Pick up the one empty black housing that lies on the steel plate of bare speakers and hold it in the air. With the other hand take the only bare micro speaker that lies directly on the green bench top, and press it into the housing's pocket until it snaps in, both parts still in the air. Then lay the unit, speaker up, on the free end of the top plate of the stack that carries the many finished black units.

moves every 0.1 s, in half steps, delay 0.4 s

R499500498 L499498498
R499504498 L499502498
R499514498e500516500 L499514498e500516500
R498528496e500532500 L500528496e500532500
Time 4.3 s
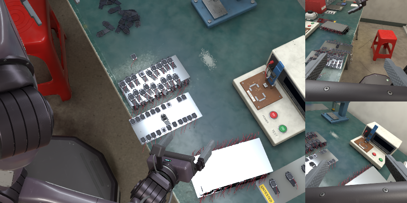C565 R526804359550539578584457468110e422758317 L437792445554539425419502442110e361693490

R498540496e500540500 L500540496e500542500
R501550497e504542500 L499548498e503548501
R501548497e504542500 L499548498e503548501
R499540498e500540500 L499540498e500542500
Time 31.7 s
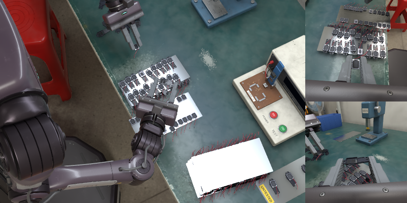C565 R511830413526517595597500474047e428790326 L491834444542569440418500443014e397747491

L533454458499466498500
L531458454499466498500
L529468449500466500500
L528482442500466500500
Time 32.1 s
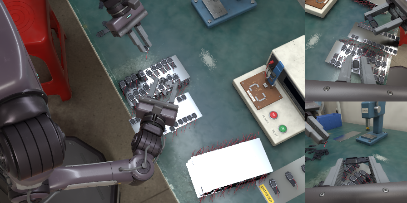C565 R511830413526517595597500474047e428790326 L498824436554569451433500426014e394747491

L525494437499468498500
L519508442500474500500
L516518450500480500500
L511528464500488500500
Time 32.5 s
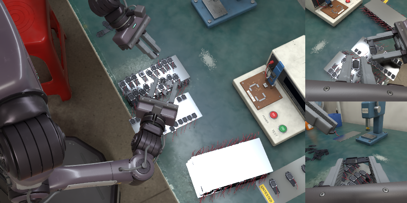C565 R511830413526517595597500474047e428790326 L505816424566568469458500409014e398752488

L506530475
L504524485
L502518490
L501508493
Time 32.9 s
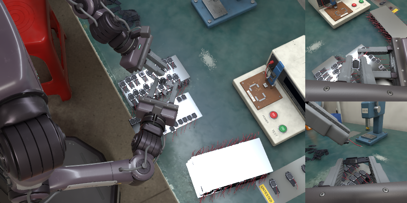C565 R511830412526517595596500474047e428790326 L509820413570568479473499404014e404761481

hold
hold
hold
hold
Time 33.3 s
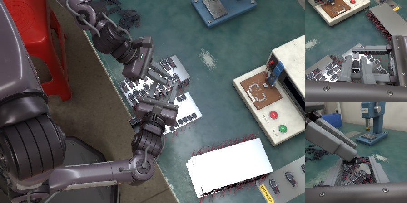C565 R511830413526517595597500474047e428790326 L510824411570568480473499404014e406764479

hold
hold
L498500501
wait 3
L499500498501500497500
L499502498
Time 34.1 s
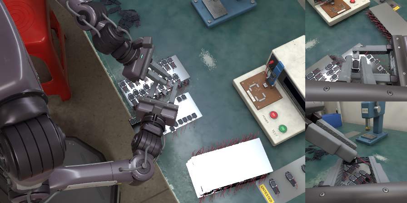C565 R511830413526517595597500474047e428790326 L510824411570568479473499404014e406764479

L499504498
L498504496
L498502496
L499502498
hold
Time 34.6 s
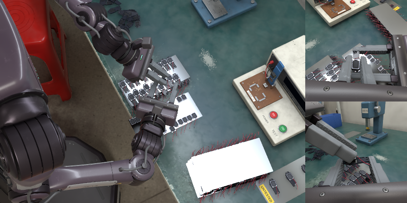C565 R511830413526517595597500474047e428790326 L510825411571567480473500404014e406764479

L499500498500498500512
hold
hold
hold
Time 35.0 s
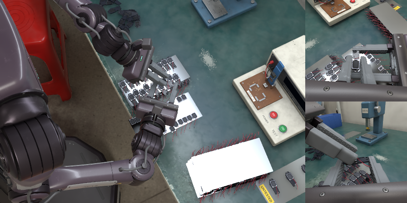C565 R511830413526517595597500474047e428790326 L510826411571567480473500404014e406764479

hold
hold
hold
hold
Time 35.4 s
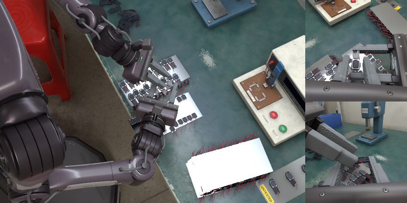C565 R511830413526517595597500474047e428790326 L510826411571567480473500404026e406764479

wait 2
L498486501498502501500
L497474504493502503500
L495474507484504508500
L493482512475506512500
L493486514470508516500
L493490514470508516500
L492494511469506515500
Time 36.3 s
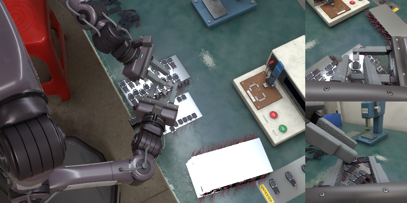C565 R511830412526517595597500474047e428790326 L510822411570568476472495404026e405762481

L494498510469506515500
L495498507469508515500
L496498506469508515500
L497502504469508515500
